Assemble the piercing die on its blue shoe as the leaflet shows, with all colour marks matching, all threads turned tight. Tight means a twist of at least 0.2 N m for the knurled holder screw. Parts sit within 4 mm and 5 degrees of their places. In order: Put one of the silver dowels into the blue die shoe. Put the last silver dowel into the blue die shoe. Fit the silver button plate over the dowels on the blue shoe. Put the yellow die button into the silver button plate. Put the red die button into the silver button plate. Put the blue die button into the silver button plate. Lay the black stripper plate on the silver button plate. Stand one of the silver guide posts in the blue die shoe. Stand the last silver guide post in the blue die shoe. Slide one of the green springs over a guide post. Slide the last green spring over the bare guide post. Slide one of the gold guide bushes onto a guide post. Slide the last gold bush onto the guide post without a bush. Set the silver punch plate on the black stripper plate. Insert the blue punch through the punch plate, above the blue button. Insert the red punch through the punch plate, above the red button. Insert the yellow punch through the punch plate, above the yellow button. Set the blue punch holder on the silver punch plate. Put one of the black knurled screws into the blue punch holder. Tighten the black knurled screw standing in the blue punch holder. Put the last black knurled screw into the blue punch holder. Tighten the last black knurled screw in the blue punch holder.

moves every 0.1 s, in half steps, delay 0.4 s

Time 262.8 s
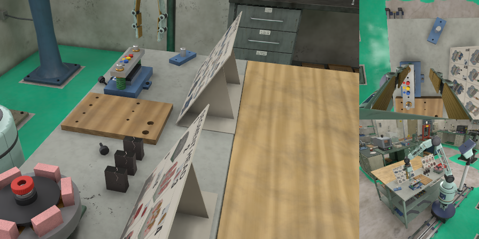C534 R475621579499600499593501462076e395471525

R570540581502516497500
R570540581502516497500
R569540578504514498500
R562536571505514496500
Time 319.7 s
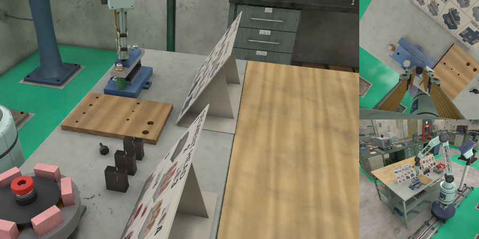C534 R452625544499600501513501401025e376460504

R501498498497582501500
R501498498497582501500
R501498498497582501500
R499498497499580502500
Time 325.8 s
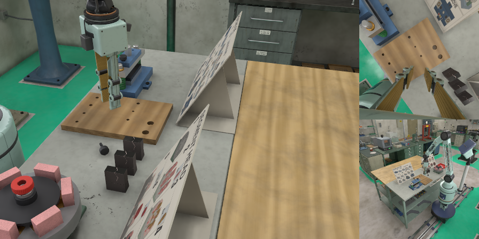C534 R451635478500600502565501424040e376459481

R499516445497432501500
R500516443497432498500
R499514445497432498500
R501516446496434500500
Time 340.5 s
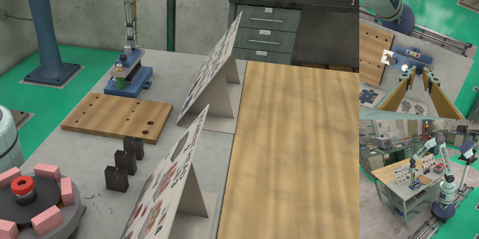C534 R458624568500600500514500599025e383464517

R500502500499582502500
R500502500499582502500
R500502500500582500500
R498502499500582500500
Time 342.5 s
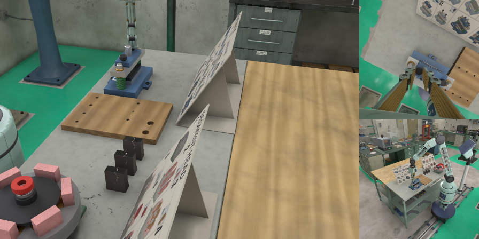C534 R458624568500600500504500400025e384464517

R498502499500582500500
R498502499500580500500
R500502500500580500500
R500502500500582500500
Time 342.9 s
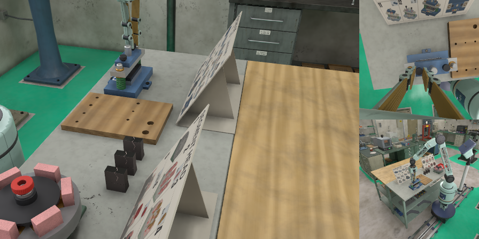C534 R458624568500600500446500416025e383464517

R500502500500582500500
R500502500500582500500
R500502500500580500500
R500502500500580500500
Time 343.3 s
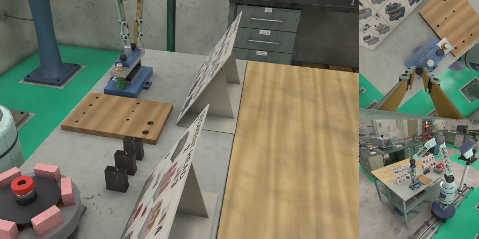C534 R458624568500600500405500468025e383464517

R500502500500582500500
R500502500500582500500
R500502500500572500500
R500502500500540500500
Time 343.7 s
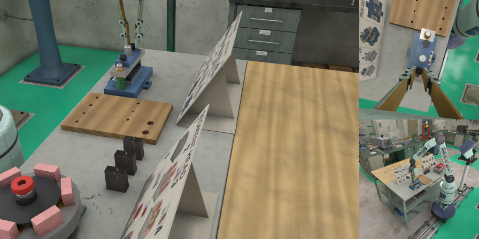C534 R458624568500600500402500520025e384464517

R500502500500514500500
hold
hold
R500500500500498500510
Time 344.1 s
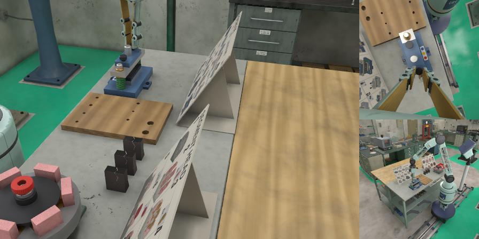C534 R458625568500600500427500568025e384464517

R500500500500498500508
hold
hold
R500500500500490500500
R500500500500460500500
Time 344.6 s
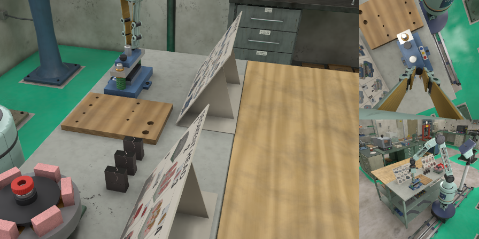C534 R458625568500600500429500570025e383464517

R500500500500432500500
R500500500500420500500
R500500500500418500500
R500500500500418500500
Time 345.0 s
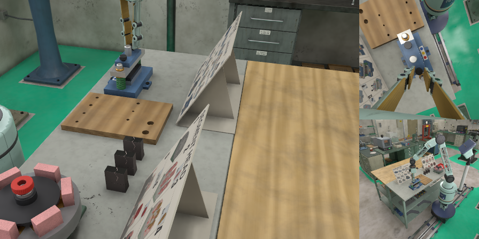C534 R458625568500600500427500568033e383464517

R500500500500418500500
R500500500500418500500
R500500500500420500500
R500500500500420500500
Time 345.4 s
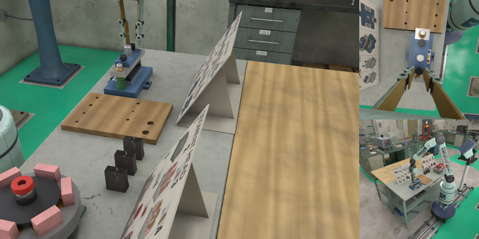C534 R458625568500600500402500520033e383464517

R500500500500420500500
R500500500500418500500
R500500500500418500500
R500500500500420500500
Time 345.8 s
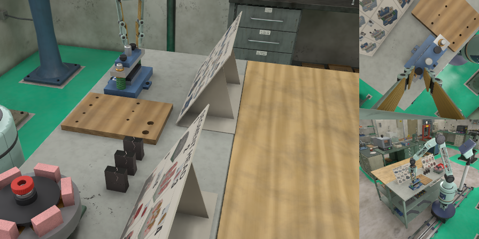C534 R458625568500600500408500460033e383464517

R500500500500420500500
R500500500500420500500
R500502500500418500500
R500502500500418500500
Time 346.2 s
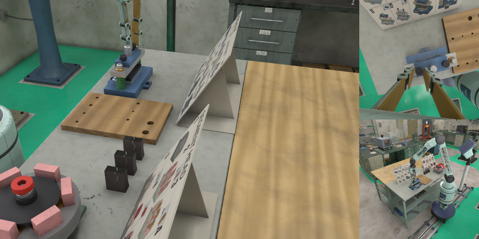C534 R458625568500600500447500415033e383464517

R500500500500420500500
R500500500500420500500
R500500500500420500500
R500500500500418500500
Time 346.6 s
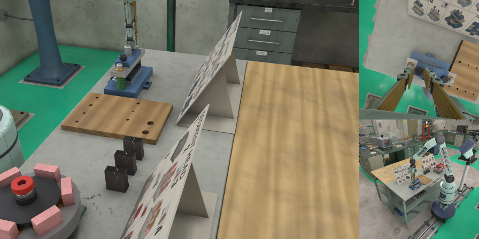C534 R458625568500600500505500400033e383464517

R500500500500418500500
R500500500500420500500
R500500500500420500500
R500500500500420500500
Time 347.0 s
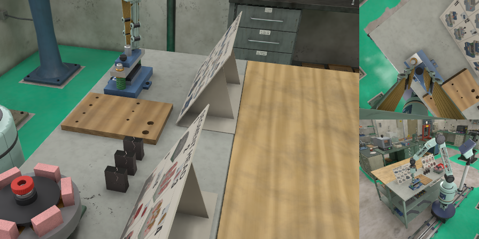C534 R458625568500600500560500420033e383464517

R500500500500420500500
R500500500500418500500
R500500500500418500500
R500500500500420500500
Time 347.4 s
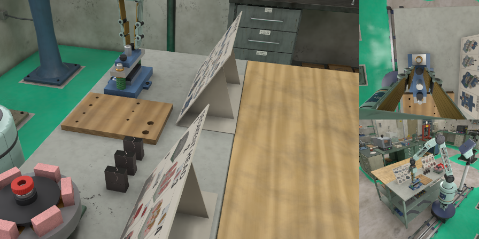C534 R458625568500600500597500476033e384464517

R500500500500420500500
R500500500500418500500
R500500500500418500500
R500500500500420500500
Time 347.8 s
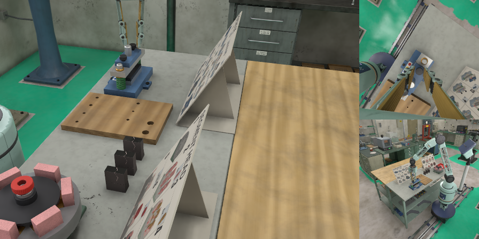C534 R458625568500600500596500529033e384464517

R500500500500420500500
R500500500500420500500
R500500500500420500500
R501500498500418500500
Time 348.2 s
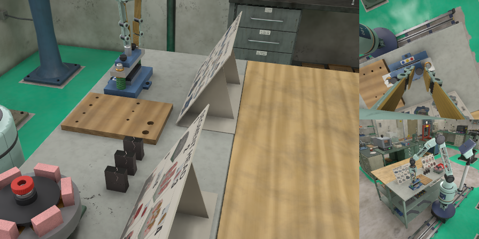C534 R458625568500600500562500578033e384464517

R501500498502418501500
R500500500502430501500
R500500500500460500500
hold
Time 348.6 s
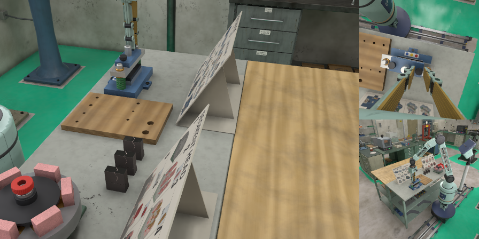C534 R458625569500600499508501600033e384464517

hold
R500500500500500500482
hold
hold
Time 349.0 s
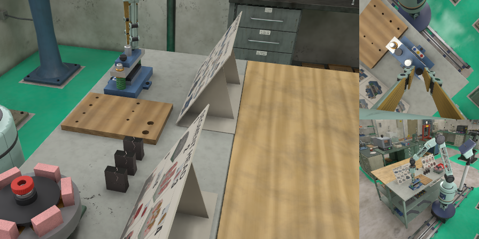C534 R458625568499600500460500592033e384464517

hold
hold
hold
R500500500500510500500
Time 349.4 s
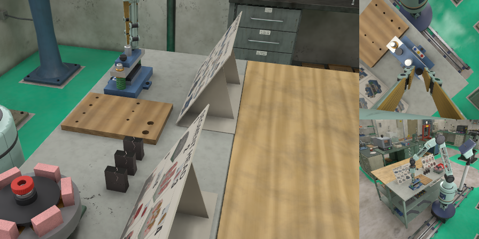C534 R458625568500600500460500592028e384464517

R500500500500540500500
R500500500500568500500
R500500500501580498500
R500500500500582500500
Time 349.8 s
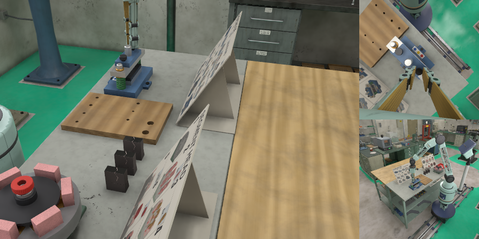C534 R458625568500600500460500592025e384464517

R500500500500582500500
R500500500500580500500
R500500500500580500500
R501500498500580500500
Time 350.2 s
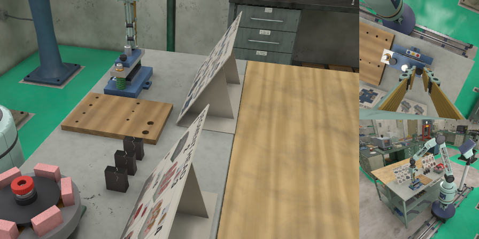C534 R458625568500600500509500600025e384464517

R501500498500580500500
R501500498500582500500
R500500500500582500500
R498500499500580500500
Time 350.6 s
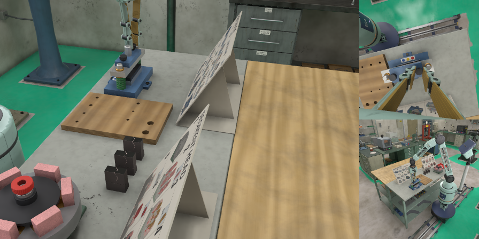C534 R458625569500600500564500577025e384464517

R499500497500580500500
R499498497500580500500
R499498497499582502500
R498498499497582501500
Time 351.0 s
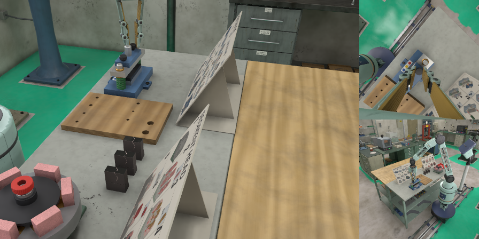C534 R458625569500600500596500527025e384464517

R498498499497580501500
R498498499500580500500
R499498497500582500500
R498498499500582500500
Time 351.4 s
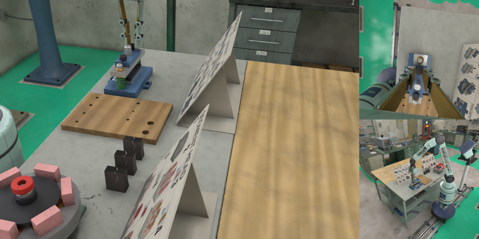C534 R458625569500600500595500468025e384464517

R498498499499580502500
R498498499500580500500
R498498499500580500500
R498498499500580500500
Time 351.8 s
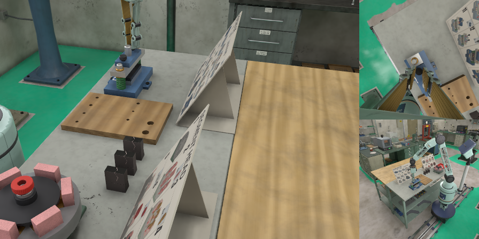C534 R458625569500600500553500415025e384464517

R498498499499582502500
R498498499499582502500
R498498499500580500500
R498498499500580500500
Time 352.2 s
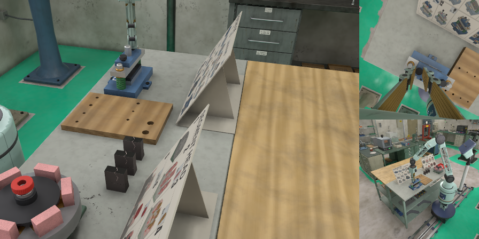C534 R458625568501600500504500400025e383464517

R497498501499582502500
R497498501499582502500
R497498501500580500500
R500498500500580500500
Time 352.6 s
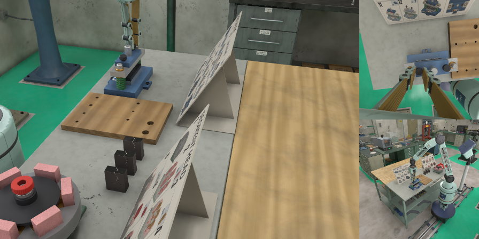C534 R458625568501600500447500415025e383464517

R500498500502580501500
R500498500502580501500
R499498502500582500500
R499498502500582500500
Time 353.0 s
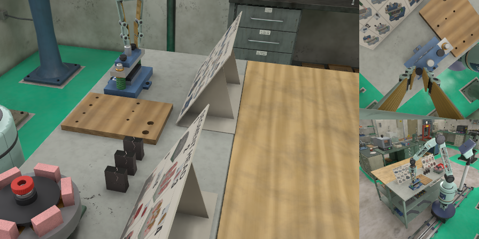C534 R458625568500600500405500468025e383464517

R499498502500580500500
R500498500502580501500
R500498500500570500500
R500498500500540500500
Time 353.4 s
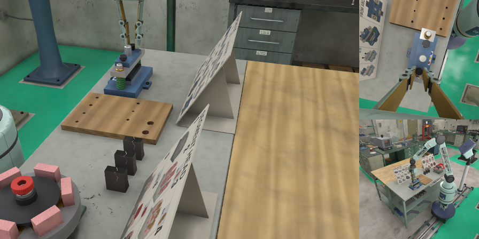C534 R458625568500600500402500520025e384464517

R500498500500514500500
hold
hold
hold
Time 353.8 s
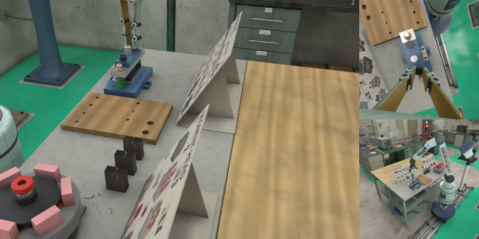C534 R458625568500600500426500567025e384464517

hold
R500496500
hold
hold
R500496500500500500510
R500496500500500500508
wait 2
R500500500500490500500
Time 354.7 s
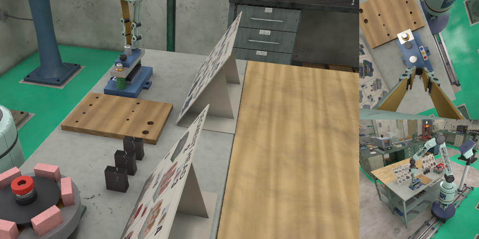C534 R458625568500600500427500569025e384464517

R500500500500460500500
R500500500500432500500
R500500500500420500500
R500500500500418500500
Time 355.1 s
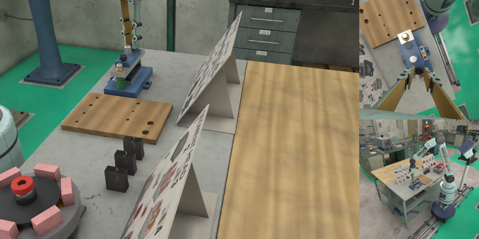C534 R458624568500600500427500568033e383464517

R500500500500418500500
R500500500500418500500
R500500500500420500500
R500500500500420500500
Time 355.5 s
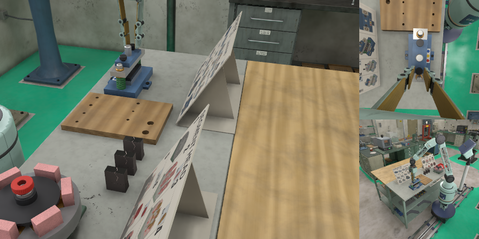C534 R458624568500600500403500526033e383464517

R500500500500418500500
R500500500500416500500
R500500500500418500500
R500500500500418500500
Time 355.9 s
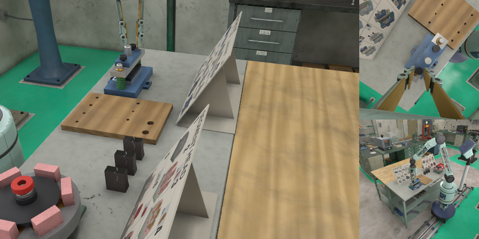C534 R458624568500600500406500466033e383464517

R500500500499420502500
R500500500499420502500
R500500500500420500500
R501500498500418500500
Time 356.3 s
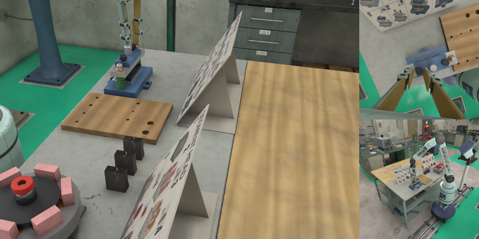C534 R458624568500600500443500418033e383464517

R500500500500418500500
R500502500500420500500
R500500500500420500500
R500500500500420500500
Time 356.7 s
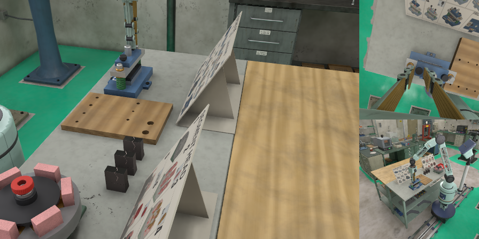C534 R458624568500600500507500400033e383464517

R500500500500420500500
R500500500500420500500
R500500500500418500500
R500500500500418500500
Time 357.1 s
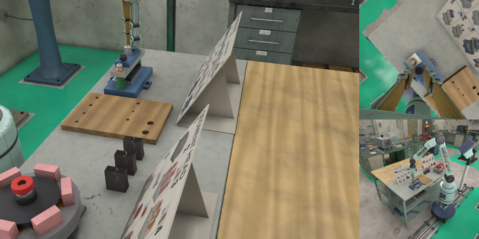C534 R458624568500600500556500417033e383464517

R500500500500418500500
R500500500500418500500
R500500500500418500500
R500500500500418500500
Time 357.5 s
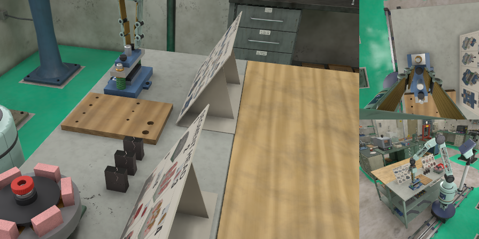C534 R458624568500600500593500464033e383464517

R500500500500418500500
R500500500500420500500
R500500500500420500500
R500500500500420500500
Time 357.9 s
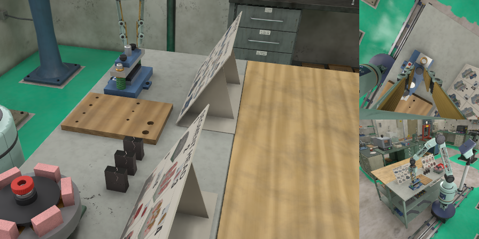C534 R458624568500600500597500524033e383464517

R500500500500420500500
R500500500500420500500
R500500500500420500500
R500500500500420500500
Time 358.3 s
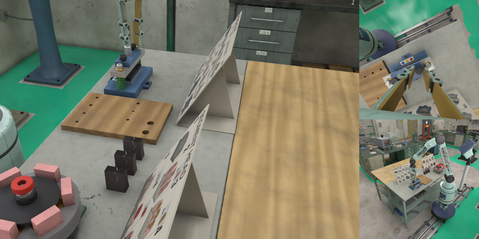C534 R458624568500600500566500575033e383464517

R501500498500418500500
R500500500500418500500
R500500500500434500500
R500500500500466500500
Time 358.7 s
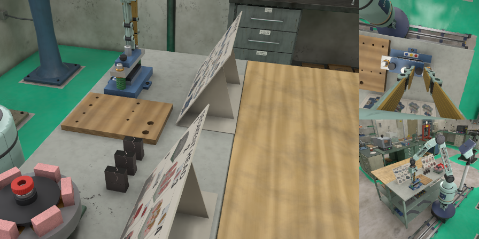C534 R458624569500600500512500599033e383464517

hold
hold
R500500500500502500482
hold
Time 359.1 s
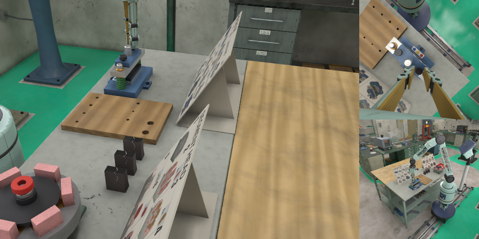C534 R458624568500600500461500592033e383464517

hold
hold
hold
hold
R500500500500514500500
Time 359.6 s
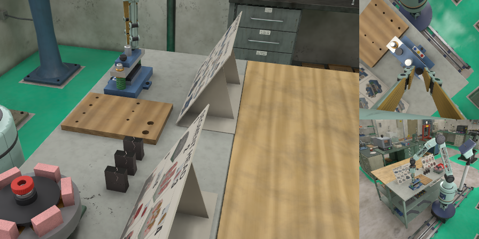C534 R458624568500600500460500592028e383464517

R500500500500546500500
R500500500500572500500
R500500500500582500500
R500500500500582500500
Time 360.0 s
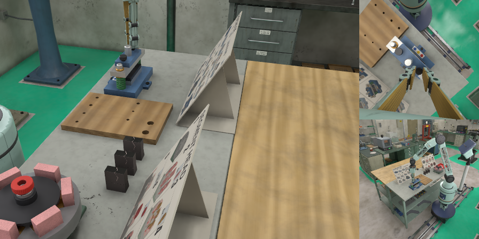C534 R458624568500600500461500592025e383464517

R500500500500580500500
R500500500500580500500
R500500500500580500500
R500498500500580500500
